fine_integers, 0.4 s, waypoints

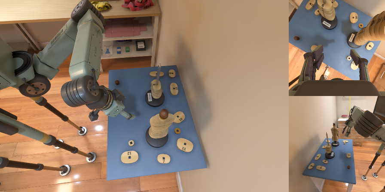R 525 -302 995, 42 5 -91, 13 -99 1, 79. Base. Camera 465 -552 1518, 26 44 -86, 87 -49 1
52505,-30226,99516,-30437,-1964,-6677,7876,0,0,0

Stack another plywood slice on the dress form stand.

51343,-40458,97370,-28549,-7369,-6265,7877,-3,113,0
